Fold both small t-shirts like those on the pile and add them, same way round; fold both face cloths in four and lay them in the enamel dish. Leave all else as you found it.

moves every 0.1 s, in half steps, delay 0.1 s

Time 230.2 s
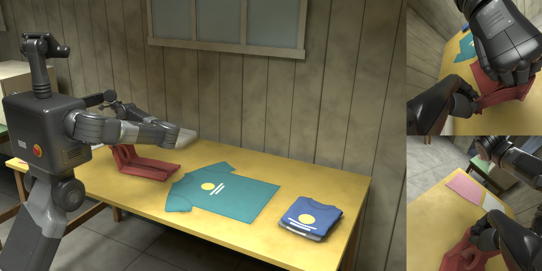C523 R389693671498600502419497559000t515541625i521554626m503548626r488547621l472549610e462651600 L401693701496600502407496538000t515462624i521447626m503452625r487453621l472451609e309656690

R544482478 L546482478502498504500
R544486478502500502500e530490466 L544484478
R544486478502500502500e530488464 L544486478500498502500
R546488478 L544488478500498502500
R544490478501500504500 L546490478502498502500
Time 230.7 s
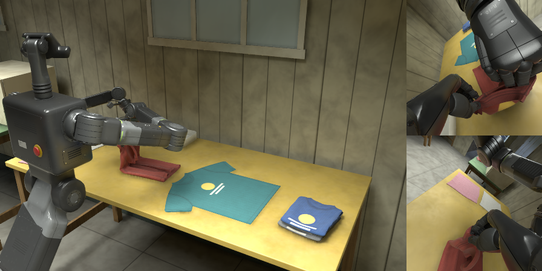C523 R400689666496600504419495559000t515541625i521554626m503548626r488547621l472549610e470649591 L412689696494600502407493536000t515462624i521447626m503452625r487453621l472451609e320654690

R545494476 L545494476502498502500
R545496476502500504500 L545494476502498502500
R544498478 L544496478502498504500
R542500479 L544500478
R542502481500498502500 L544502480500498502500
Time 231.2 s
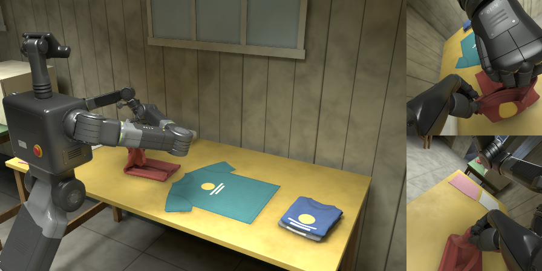C523 R412689661494600505419492559000t515541625i521554626m503548626r488547621l472549610e475649581 L424689690491600504407490535000t515462624i521447626m503452625r487453621l472451609e332653688

R542504481 L544504478500498502500
R542508481502500504500 L542506479502498502500
R540510479 L540508479502498502500
R540510479502500502500 L538510481502498502500
R538512481502500502500 L538512483502498502500
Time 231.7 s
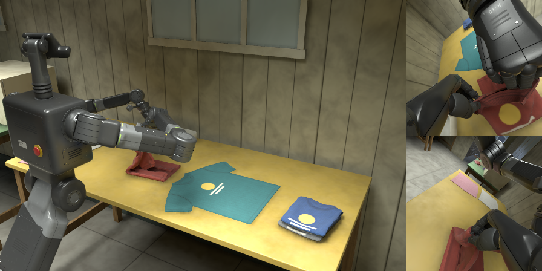C523 R422691656491599507419489558000t515541625i521554626m503548626r488547621l472549610e478650571 L435691685489599504406488533000t515462624i521447626m503452625r487453621l472451609e343652684

R536516483 L536514483502498502500
R534518484502500502500 L534516484500498502500
R532518484502500502500 L532518484500498502500
R530520484500500502500e505502473 L530520484502498502500
R528522486500500502500e503502477 L528522484502498502500
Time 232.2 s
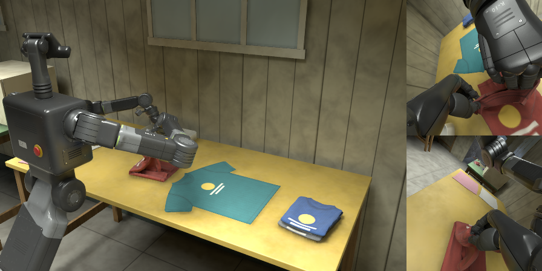C523 R432696652489599508420486558000t515541625i521554626m503548626r488547621l472549610e479652563 L444696681486599505406485531000t515462624i521447626m503452625r487453621l472451609e353652679

R526524487502500502500e501506478 L526524487502498502500
R523524489502500504500e499508480 L523524489500498502500
R521526489 L521526489500498502500
R519528490502500502500 L519528490500498502500e528496480
R517530492502500502500 L517530490502498502500e526492485
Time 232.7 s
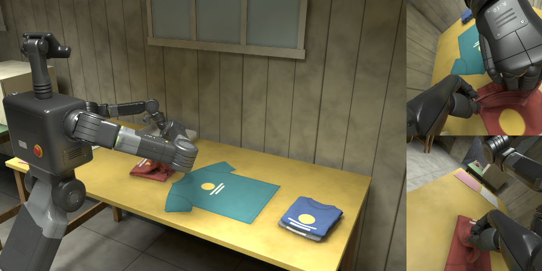C523 R438703649486599510420483558000t515541625i521554626m503548626r488547621l472549610e479653558 L451704678484599505406483529000t515462624i521447626m503452625r487453621l472451609e360652674

R515532492502500502500 L515528492502498502500e524488485
R511530495502500502500 L511530493502498502500e525490487
R509530495502500502500 L507530495500498502500e523490487
R507532495 L505532495500498502500e522494485
R503534496502500502500 L504532498500498502500e520496483
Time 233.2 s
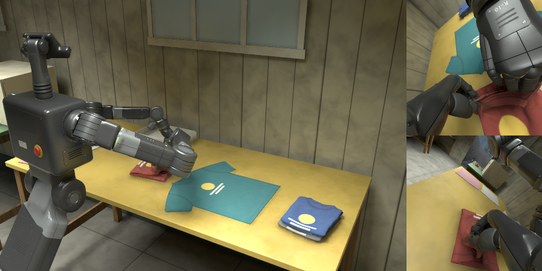C523 R442712648484598511420481557000t515541625i521554626m503548626r488547621l472549610e478657555 L454712677481598506406480528000t515462624i521447626m503452625r487453621l472451609e366650670

R502532498502500502500 L502532498502498502500e518500484
R498520498 L500520498
hold
hold
hold
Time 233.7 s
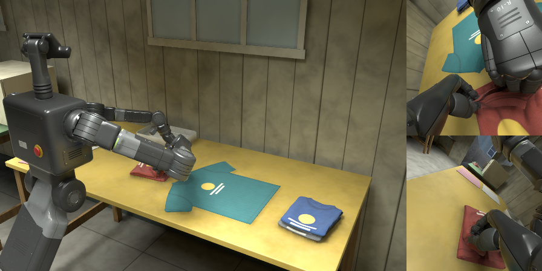C523 R442716647484598512421479557000t515541625i521554626m503548626r488547621l472549610e477659555 L455717677480598506406479527000t515462624i521447626m503452625r487453621l472451609e368650668

hold
L496498501
R496498501
L494498503
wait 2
L498498498
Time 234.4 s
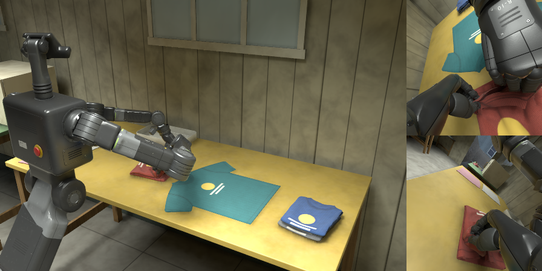C523 R442716648484598512421480557000t515541625i521554626m503548626r488547621l472549610e477659555 L455717677480598506406479527000t515462624i521447626m503452625r487453621l472451609e367650669

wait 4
R496496501t506543474 L496494499498500498500t506458476
R496494501498500496500t504531484i499484493m501496497r499508502l498507502 L496494501498502496500t504470485i498515493m501502498r499492502l498493502
R496494501495498495500t501497499i500511501m500521502r498527503l498520503 L496494501499502494500t500502499i500488501m500479502r498473504l496476503
R496494501t499465500i499534500m500538501r498536501l498536500 L496494501499502494500t500532501i501465500m499462501r499460501l499462500
R496494501498498496500t499457500i498531499m501540499r500534498l503531498 L494494501t501541501i502469500m501461500r500466498e491494509
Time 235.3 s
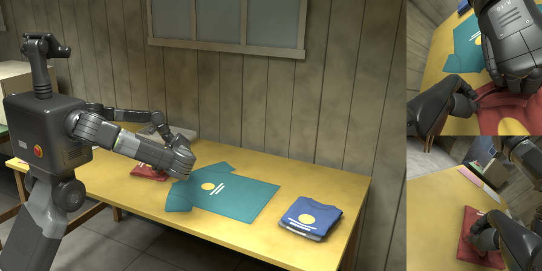C523 R442716648486598510420482557002t516542624i523559627m503559627r486564624l469563612e477659557 L455716677483598506406482528005t515460623i520441627m503440626r486436625l469436613e365651670

R496494501497498494500t499463499i498525498m501525497r502520498l502521496 L496492499497500494500i501474498r502481497l502482496e491492511
R498494500497498494500t500485498i499512498m501510498r502511498l502512496 L496492499497500494500t500514498i500488498r502491498l502490496e489496511
R496494501497500494500r501504499 L496494501497502494500t500503499i500494499
R496494501495500495500i500502500 L496494501499502494500
R496492501495498495500l500504499 L496494501499502494500l501498500
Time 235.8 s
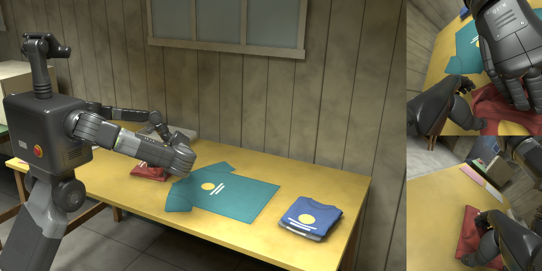C523 R442715648490599508419487557077t515501624i521592625m504592625r488593622l472591609e478657558 L454715677487599504405486529077t515499624i521408625m504407625r488407622l472407607e363650673

R496494501498498496500 L494494499497502494500
R496496501497498494500t500501501 L496494499497502492500
R496496501497498494500
R494494501495498495500 L496496501499500494500
R496496501495498495500 L494496501497502494500
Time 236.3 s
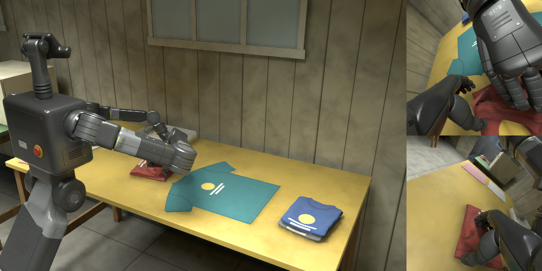C523 R441714648494600504417492556076t515501625i521592626m504592625r488593621l472594607e478656560 L454714677492600503405492530077t515499624i521407625m504407625r488407621l472406607e360651675

R496496501497498494500 L494496501497502492500
R496496501497500494500 L496496501497502492500
R496494501497500494500 L494496501499502492500
R496496501495498495500 L494496499499502494500
R494496501495498495500 L494496499497500494500
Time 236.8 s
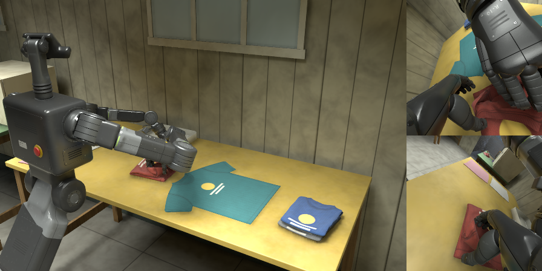C523 R441714648498600501417498555076t515502625i521592626m504592625r488593621l472594607e478655563 L454714677498600501405498532077t515499624i521407625m504407625r488407621l472406607e356653677

R494496501497498492500 L496496499497500492500
R496496501497498492500 L496496499497502492500
R496496501495498495500 L494496499497502492500
R496496501495498495500 L494496501497502494500
R496496501497498492500 L494496501497502494500
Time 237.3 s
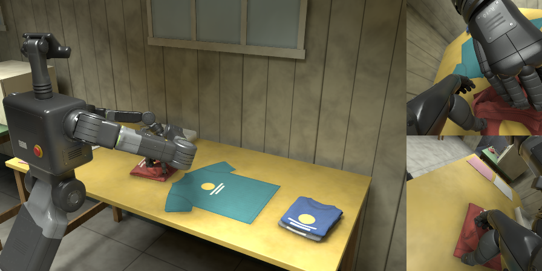C523 R441713648503600498416504554076t515502625i521592626m504592625r488593621l472594607e478654565 L453714677504600499406504533077t515499624i521407625m504407625r488407621l472406607e354655677

R494496501497498492500 L496496501497502492500
hold
hold
hold
hold
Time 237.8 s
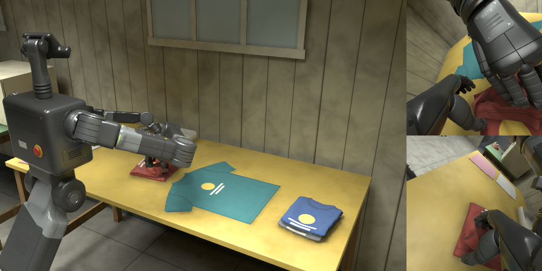C523 R441713648508600496415509552076t515502625i521592626m504592625r488593621l472594607e478653567 L453713677508600497406509534077t515499624i521407625m504407625r488407621l472406607e352657678

R498494498500504500500t500501500i500498500m500497500r500497500l500492502 L494494501t500496500i500503500m500503500r500503500l500502501
R498490498500508502500t500506500i500492500m500492500r500491500l500487502 L490488503t500490500i500509500m500508500r500509500l500508502
R498486498500512502500t500510500i500489500m500488500r500488500l500484501 L487484506500500498500t500487500i500512500m500512500r500512500l500511502
R496484499502512502500t500510500i500489500m500488500r500488500 L487484506t500488500i500512500m500512500r500512500l500511501
R496484499502512502500t500509500i500489500m500489500r500489500l500496500 L487486508500502498500t500489500i500511500m500512500r500511500l500510500
R498484498502512502500t500509500i500495500m500495500r500495500l500499500 L487484508500502498500t500491500i500505500m500502500r500505500l500504500
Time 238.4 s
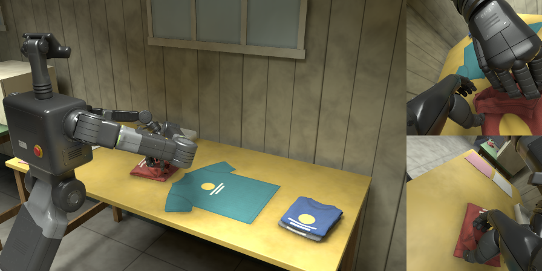C523 R440710648506600496420507559053t515512625i521580626m504579625r488579621l472577609e479652564 L451711678509600497406509534050t515485624i521421625m504420625r488420621l473419610e349656680

R498484496502514504500t500508500i500495500m500496500r500496500 L485484508499502496500t500501500m500501500r500501500l500499500
R496484497502516504500t500509498i500494499m500496499r500494500l500494500 L483482508t500499500i500502500m500503500r500502500l500502500
R496484497502516502500t500501500i501498500m500498500r500499500l500499500 L481484508498502498500t501490498i500507499m500505499
R496482499502518502500t500499500 L481482510498502498500t500499500i500502500m500502500l500500499
R496484499502518502500t500498500i500502500 L481484510t500493499i500504499m500503499l500501500
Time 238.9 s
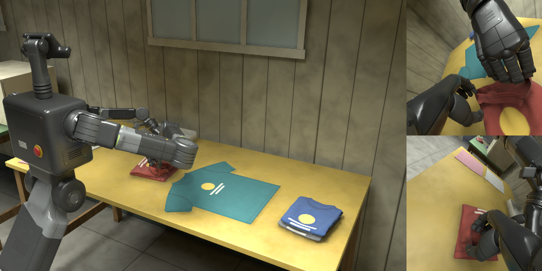C523 R440707648503600497428504569036t515521624i521572625m504573625r488572622l472574609e480651560 L448707681511599496407512536033t516476623i521429625m504427625r488426622l472424610e344655683

R498486498502520504500 L479486513500502498500t499504501i500498500m500500501
R496490499504520503500l500501500 L479490511
R496492499504522503500e504492485 L475494511500502498500i500497501
R496496499504524501500e502494486 L474496513498502496500
R496496501504526501500 L472496514t500501500
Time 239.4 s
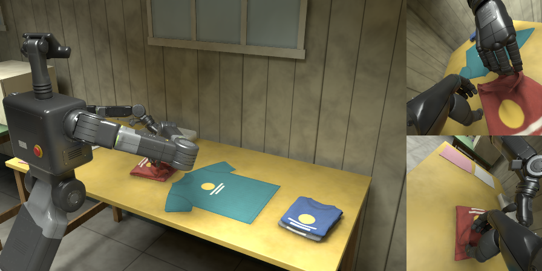C523 R440705648500600500442500582038t515520624i521573625m504573625r488574622l472576609e481650556 L443705684512599495408513537037t515479624i521427625m504427626r488426622l472424610e339656685

R494498501504528503500 L468498516
R492498501504530503500 L466498516500502498500e471498512
R490498499504532501500 L464498519
R488498502504534501500 L462498521500502498500
R486498504506534501500 L458498521498502496500
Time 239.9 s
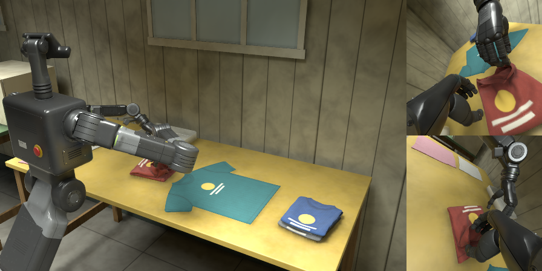C523 R438704648498600504466496594038t515520624i521573625m504573625r488574622l472576609e480653552 L435705688514599494409515538038t515479624i521426626m504427626r488426622l472424610e331656687

R486498504506536501500 L457498524498504496500
R484498504506538499500 L455498524
R483500506506538499500 L457498524500502498500
R483500506506538499500 L455498524500502498500
R483498506506538499500 L455498524
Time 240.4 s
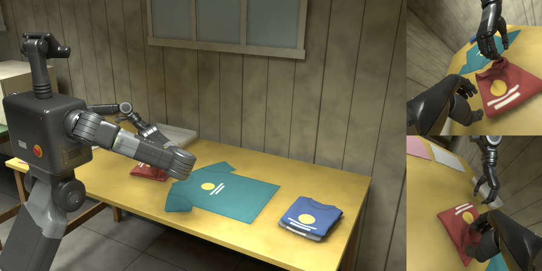C523 R435705650500600510497490599038t515520624i521573625m504573625r488574622l472576609e476661553 L424705695517598493410518540038t515479624i521426626m504427626r488426622l472424610e321657688

R481498507506538499500 L455496524498502498500
R479498509506538499500 L456498522498502498500
R477498509506536499500e473536538 L459498523e470494504
R479498509504534498500 L462498521500502498500
R479498509504532498500 L466498518
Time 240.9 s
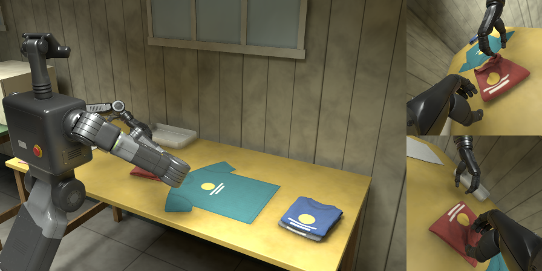C523 R430704652504599514530485594038t515520624i521573625m504573625r488574622l472576609e470671561 L414705701518598492411520541038t515479624i521426626m504427626r488426622l472424610e313657689

R479498509504528498500 L468498516500502500500
R477498509502526498500 L472498514500502500500
R477498511502524498500 L474498513
R477500513502522498500 L477498511500502500500
R477500513502520498500 L481498508
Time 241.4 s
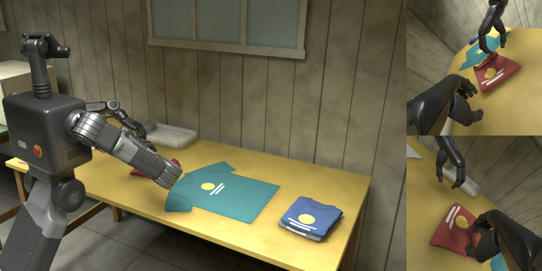C523 R425704655509598515552482584038t515520624i521573625m504573625r488574622l472576609e461678571 L406705705519598492412520542038t515479624i521426626m504427626r488426622l472424610e308657689

R476500515500518500500 L485498506
R474500517500518500500 L484500504
R472500520502518498500 L484498504
R470500520502518498500e461510545 L484500504500502500500
R470500520502516498500 L484500502
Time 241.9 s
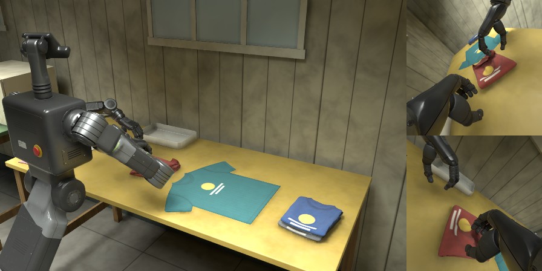C523 R419705660513598514565481574038t515520624i521573625m504573625r488574622l472576609e451682582 L402705707519598491412520543038t515479624i521426626m504427626r488426622l472424610e305657689

R473500522502514500500 L486500502
R471502522500514500500 L488500500
R473502522500514500500 L490500499
R471500522502512498500 L490500497
R473500524502510498500 L490500497
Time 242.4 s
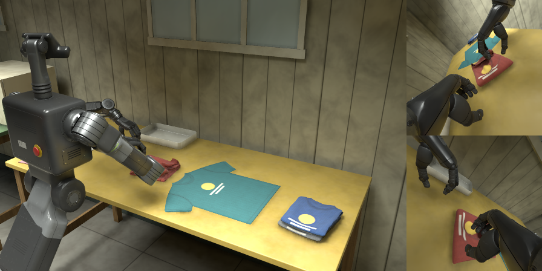C523 R412706666515598513574480565038t515520624i521573625m504573625r488574622l472576609e440684591 L399706708518598491412521544038t515479624i521426626m504427626r488426622l472424610e303657689

R473500524500510500500 L490500497
R475500521500510500500 L492500499
R474500519502508500500e469494528 L494500497
R474500519502506500500e471490528 L494500497
R475500521502506500500e478484531 L495500495
